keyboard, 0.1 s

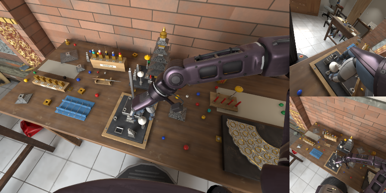R -8 424 194, 3 99 -17, -100 2 -6, 29, tips 13 11 105, 13 67 105, 6 37 62, -8 34 54, -19 33 48. Base. Head 7 56. Camera 1322, 0 83 56, 100 0 0

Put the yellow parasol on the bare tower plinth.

> d2 r10 w3 e1 little 1 0 0
